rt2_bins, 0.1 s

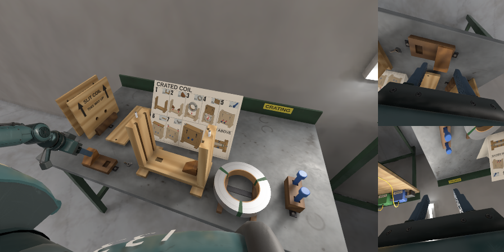R 450 -327 386, 71 0 -70, 1 100 1, 60. L 391 602 100, 41 -1 -91, 0 100 -1, 65. Base. Head 19 43. Camera 107 27 679, 69 24 -69, 33 -94 0

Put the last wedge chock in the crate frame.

0 128 128 128 128 128 128 116 132 129 122 129 127 128 104 128 128 128 128 128
